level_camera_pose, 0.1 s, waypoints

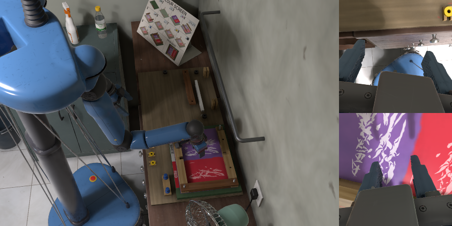R 134 1470 975, 12 98 16, 50 8 -86, 48. L -216 1438 1224, 56 83 -5, -11 2 -99, 94. Base. Camera 1547, 0 77 63, 100 0 0
R533867494512598516550508414048 L446860556556583495489502401094 B500500500

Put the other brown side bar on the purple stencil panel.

R533867497512598515550507414048 L445860559557582494490500401094 B510515491
